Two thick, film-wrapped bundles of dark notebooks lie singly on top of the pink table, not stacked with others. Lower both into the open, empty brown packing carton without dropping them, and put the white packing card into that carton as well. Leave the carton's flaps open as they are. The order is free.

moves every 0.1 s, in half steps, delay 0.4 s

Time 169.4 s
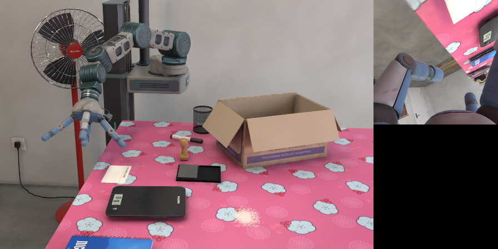C520 R419644577498574433517434427067t500507639i624500638m500593657r376500638e450571679

R500544502
R496532501500500500500t500504496
R479520501
R456510501
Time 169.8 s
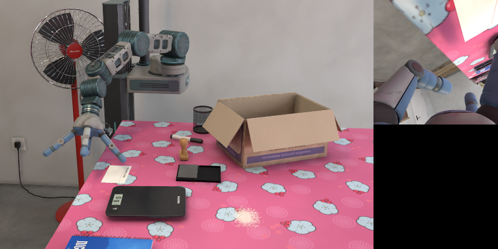C520 R419659577498574433517434427052t500523627i624500638m500593657r376500638e449579677

R431506503i499500501
R419504502
R421504501
R434504502
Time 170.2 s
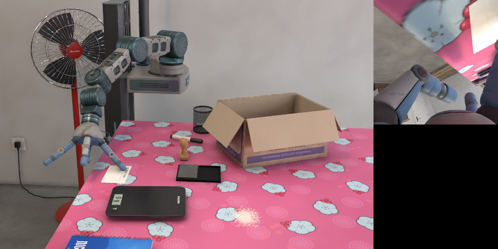C520 R418664577499574433517434427047t500528621i625500637m500593657r376500638e447582677

R454502501i497500503
R477502500
hold
hold
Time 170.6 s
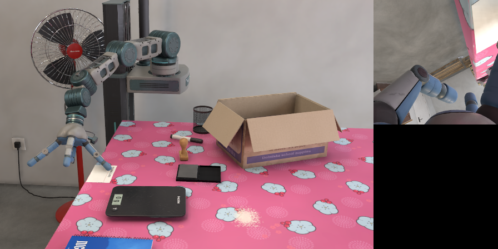C520 R403665577499575433516434426046t500528621i627500635m500593657r376500638e435588677

hold
R500478500500500502500t500487514m500494500
R504456507498500500500t500453533m500488500
R524456529495498495500t500439534m500488500
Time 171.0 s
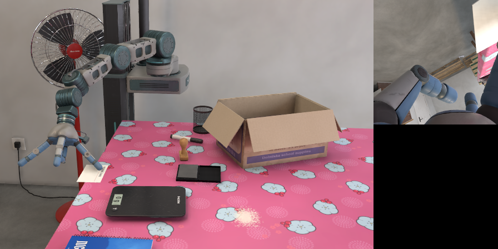C520 R398665577499574433517434427046t500528621i627500635m500593657r376500638e430590678

R546476555493498488500m500489500e531452531
R564494574490496483500m500489500
R570506582491496479500m500489499
R564526564491496479500m500489499
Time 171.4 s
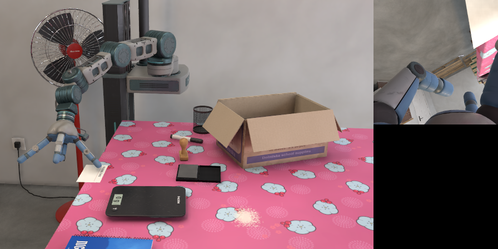C520 R398659578500574432516433427065t500502644i625500638m500586658r376500638e433583680

R554542532491498479500m500489500
R539542493494498484500m500488500
R522530469496498491500m500487500
R513516458m500488500
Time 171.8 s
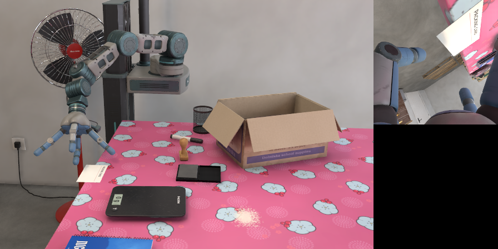C520 R409658591509569428510428431090t500466657i624500638m500574658r376500638e438577687

R510506461m500488500
R508500477m500488500
Rm500488500
R500498500m500488500
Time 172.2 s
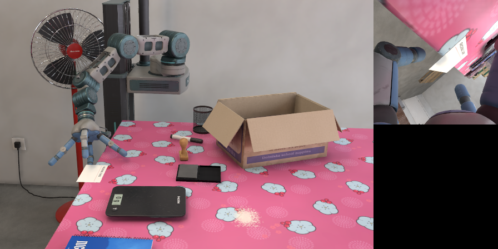C520 R418665592517564425503424435077t500465658i624500638m500561657r376500638e437582687

Rm500488500
Rt500503499m500496499
Rt500511496i497500503m500486495r503500502
Rt500505500i499500500m500495500r500500499
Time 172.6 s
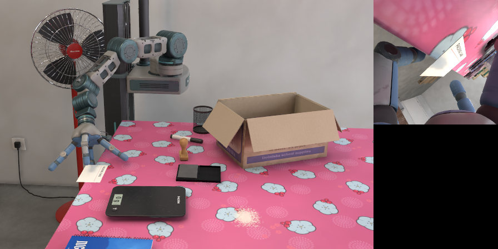C520 R419666587517564425503424435061t500465658i624500638m500545657r376500638e437585684

Rm500498501r499500499
Rt500500502i501500499m500501502
Rt500503501m500498501
Rt500504500m500496500
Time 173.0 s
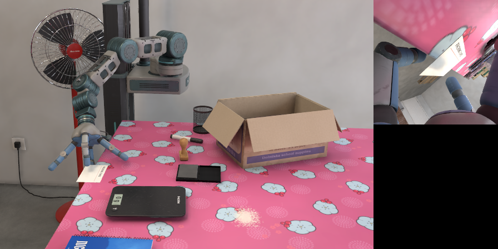C520 R419666587517564425503424435049t500469656i624500638m500537656r377500639e437585684

Rt500505500
Rt500505500m500496500
Rt500505500m500496500
Rt500505500
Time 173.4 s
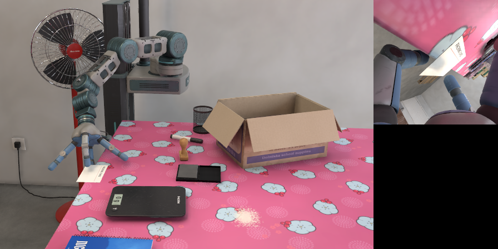C520 R419666587517564425503424435039t500474657i624500638m500531657r376500638e437585684

Rt500505500m500496500
Rt500505500m500496500
Rt500505500m500496500
Rt500505500m500496500
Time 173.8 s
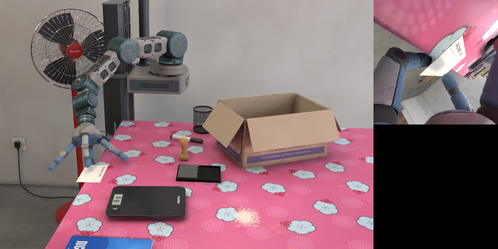C520 R419666587517564425503424435030t500479657i624500638m500528657r376500638e437585684

Rt500505500m500496500
Rt500505500m500496500
Rt500505500m500496501
Rt500505500m500496501
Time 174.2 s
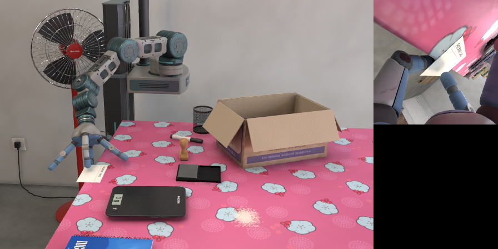C520 R419666587517564425503424435018t500486658i624500638m500523657r376500638e437585684

Rt500504500m500496500
Rm500494500
Rm500496500
Rt500504498m500494497r502500502
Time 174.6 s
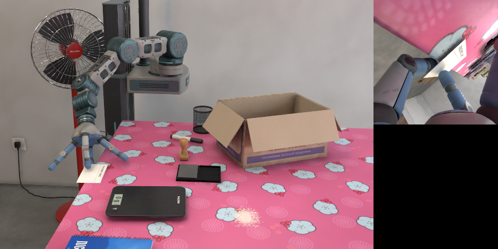C520 R419666587517564425503424435009t500491658i624500638m500519658r376500638e437585684

Rt500507495i497500503m500490494r506500505
Rt500509494i493500506m500488492r507500506
Ri493500506m500488493r507500506
Rt500507497i493500506m500488494r507500505
R502502500t500506497i493500505r507500505
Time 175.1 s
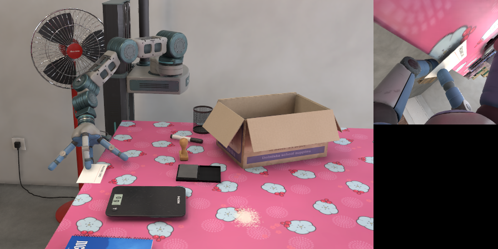C520 R419666587517564425503424435003t500494658i624500638m500516658r376500638e437585684

Ri493500505r507500505
Rt500507496i493500505r507500505
Ri493500505r507500505
Ri493500504r507500504
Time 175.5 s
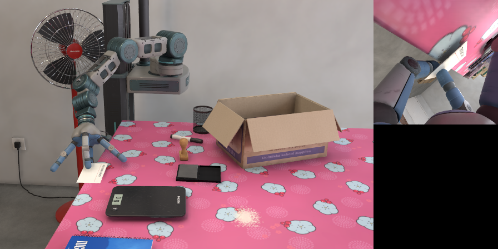C520 R419666587517564425503424435000t500496656i617500644m500515656r384500645e437585684

Ri497500502r505500503
hold
R500492502i498500501r504500502
R500478500i499500500
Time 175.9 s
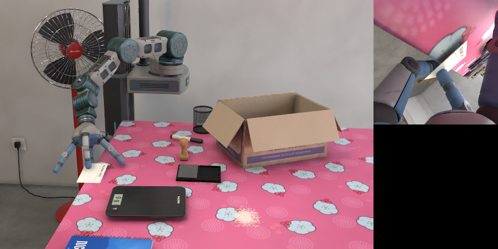C520 R420666587517564425503424436000t500496657i608500651m500514656r393500651e437585684

R502464500
R504458501i498500501r503500501
R510446502500498500500i496500502m500491496
R521426505500496500500i495500502r503500501
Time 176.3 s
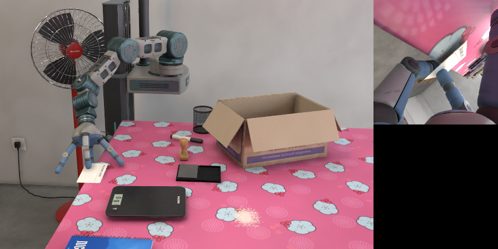C520 R420665587517564425503424436000t500496657i606500652m500514656r397500653e437584684

R535410509502494500500
R547400510503492503500t500504498i496500502m500490495
R561402513503492503500
R574410519503490503500
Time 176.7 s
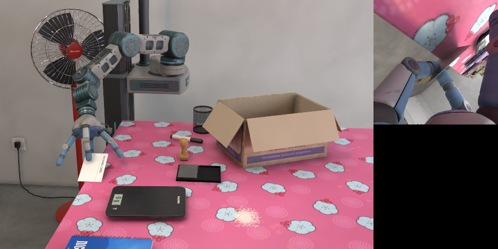C520 R421655588518564425503424436000t500498656i602500654m500513656r401500655e441575686

R585424522503488503500
R594436522503488503500
R599444523503488503500
R603446524503486503500
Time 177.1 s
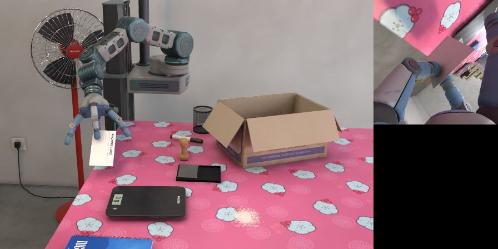C520 R430637590520565427507425435000t500498656i598500656m500513656r403500656e448563689

R603446526503486503500
R603448526503488503500
R603450526505488505500
R603452524505488505500
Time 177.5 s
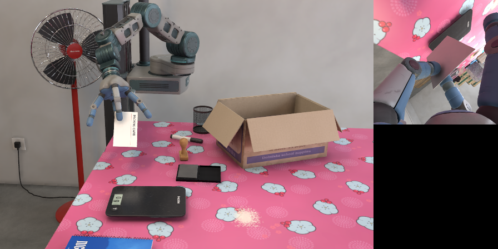C520 R451622596525567430515426434000t500498656i597500656m500513656r403500656e465548697

R605454525503488503500
R607456525503488503500
R607460527503488503500
R609466527503488503500
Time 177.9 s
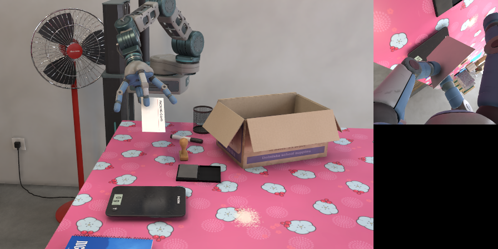C520 R472611601528570434523429434000t500498656i597500656m500513656r403500656e479539704

R611470528503490503500
R611472528503490503500e557490535
R611476528501492502500
R611480528501492502500
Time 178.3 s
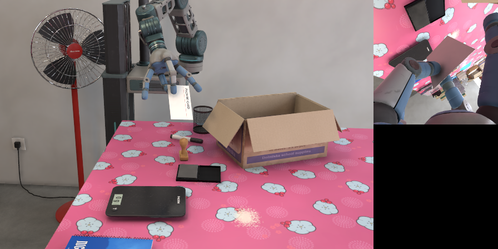C520 R492603606532572438529430434000t500498656i597500656m500513656r403500656e489534710

R613484526501492502500
R615488527501492502500
R614490529501494502500
R614492529501494502500
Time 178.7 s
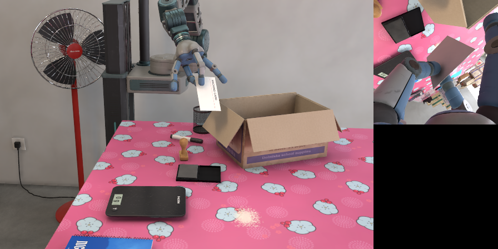C520 R515598612534573441535432435000t500498656i597500656m500513656r403500656e500531717

R612492528501494502500
R614492529502494500500
R612492528502494500500
R609492527501494502500
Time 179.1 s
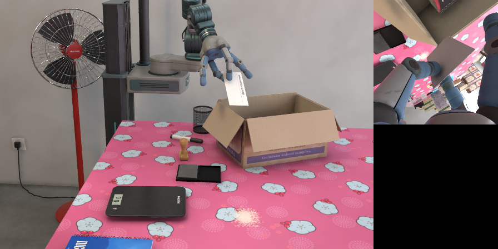C520 R541595619536575444540434437000t500498656i597500656m500513656r403500656e513529724

R593494524501494502500
R572494518
R545496511500498500500
hold
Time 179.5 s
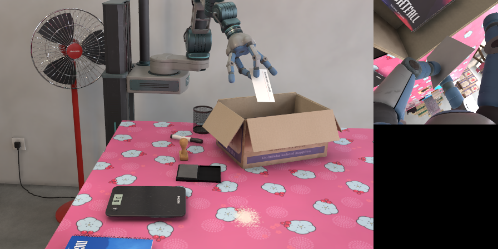C520 R565593625538576447543435438000t500498656i597500656m500513656r403500656e522530727

hold
hold
R500500500
R500504500
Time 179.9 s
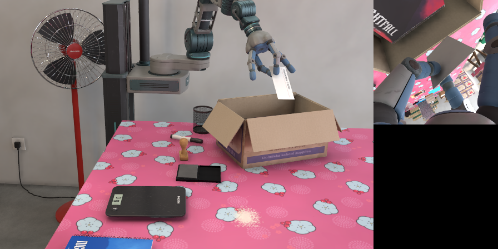C520 R578592629538577448545436438000t500498656i597500656m500513656r403500656e526531728

R498526500
R498554500
R498576500
R496582499m500489494
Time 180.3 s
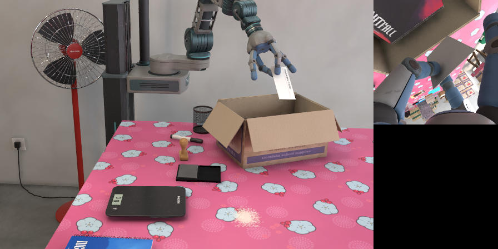C520 R578592629538577448545436438000t500498656i597500656m500513656r403500656e526531728

R496572499
R496558499
R498544501
R500532502
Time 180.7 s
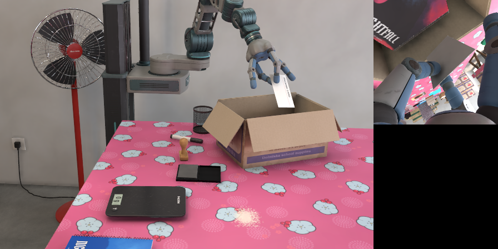C520 R578602629538577448545436438000t500498656i597500656m500513656r403500656e527533726

R500518500
R500506500
hold
hold
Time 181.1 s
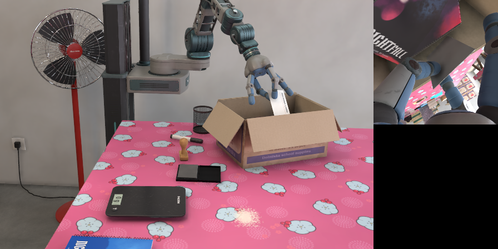C520 R577616629538577448545436438000t500498656i597500656m500513656r403500656e528536723

hold
R500502500503502503500t500502499m500492496
R500506500509502506500t500501500m500497499
R502508500511500507500t500499500m500501500
R500508498513500507500t500497500m500503500
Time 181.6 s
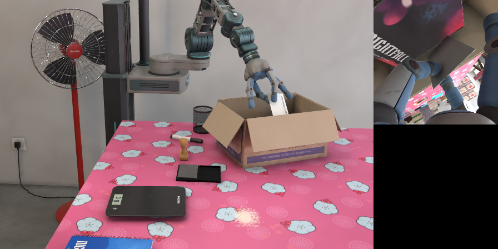C520 R577617629538577448545436438000t500498656i597500656m500513656r403500656e528537723

R500508498512500509500t500495500m500505500
R500510498512500509500t500479501i513500493m500518500r487500493
R500510498510500509500t500471501i518500489m500528500r485500492
R500508500510500509500t500463501i519500488m500536500r481500489
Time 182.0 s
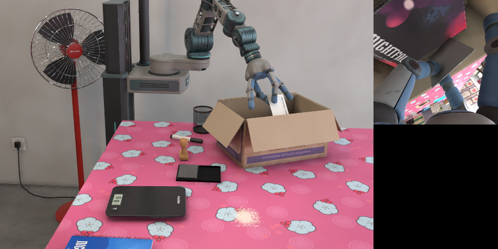C520 R577618629535580452547440435000t500497656i597500656m500514657r403500656e529537721

R502506500511500507500t500465501i516500488m500539500r484500489
R502506500511500507500t500462501i511500491m500540500r488500491
R500508498511500507500t500460500m500541500r492500493
R500506498509500506500t500463499i504500497m500526501
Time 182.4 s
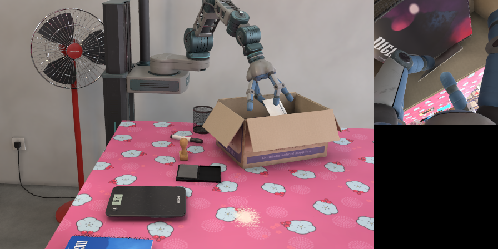C520 R577621629529587460551450430042t500473657i610500649m500534657r392500650e531540717

Rt500476499m500519499
R500498500t500488499m500508499
R500474500
R500450500
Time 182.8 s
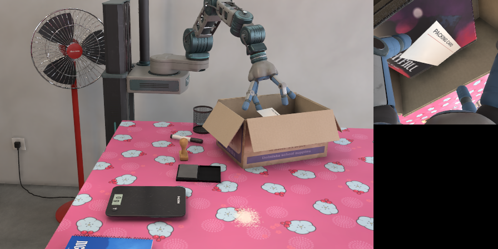C520 R577622629525590465553457427125t500432659i622500640m500575659r379500640e532541714

R500428502
R499418504
R494414509
R487416517
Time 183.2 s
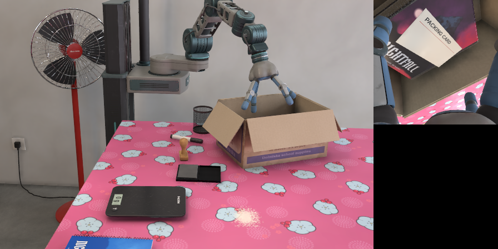C520 R577621629524591467554459426161t500407658i624500638m500593658r377500639e532542713

R477420533
R469426542
R471442540e485478544
R480462530e490486532
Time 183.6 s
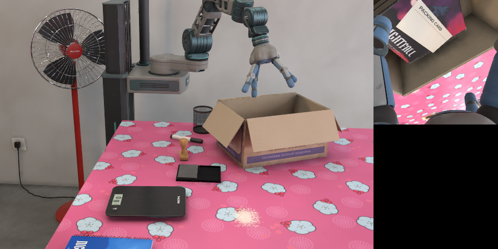C520 R576602630524591467554459426161t500407658i624500638m500593658r376500639e529536717

R490482516
hold
R498500500
hold
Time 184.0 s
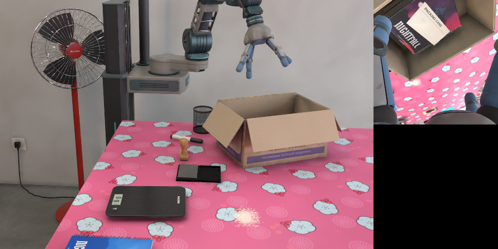C520 R571588638524591467553459426161t500407658i624500638m500593658r376500639e526530726

hold
hold
hold
hold
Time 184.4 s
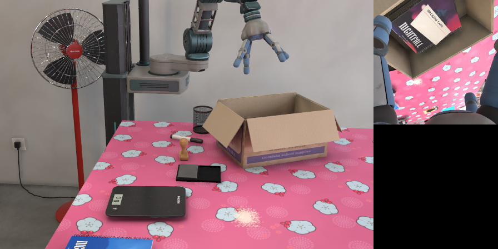C520 R570587639524591467554459426161t500407658i624500638m500593658r376500639e525530726

hold
hold
hold
hold
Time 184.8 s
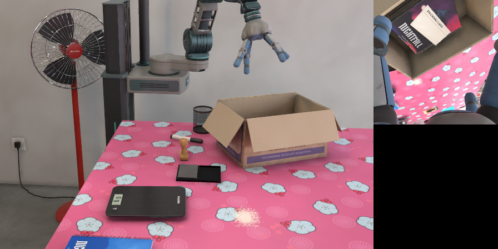C520 R570587639524591467554459426161t500407658i624500638m500593658r376500639e525530726

hold
hold
hold
hold
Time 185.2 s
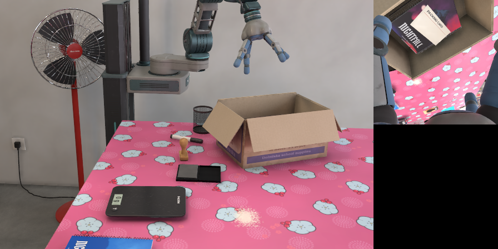C520 R570587639524591467554459426161t500407658i624500638m500593658r376500639e525530726

done
